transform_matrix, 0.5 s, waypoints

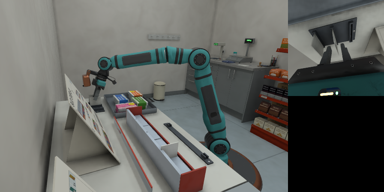R 627 -593 72, 33 -13 -93, 36 93 0, 30. Base. Camera 1144 365 455, -67 -67 -33, -72 70 3
matrix: -0.873 0.359 0.331 0.627 0.335 0.933 -0.129 -0.593 -0.355 -0.002 -0.935 0.072; gripper: 0.030
base: 0.000 0.000 0.000

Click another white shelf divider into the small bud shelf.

matrix: -0.873 0.359 0.330 0.627 0.335 0.934 -0.128 -0.593 -0.354 -0.001 -0.935 0.060; gripper: 0.000
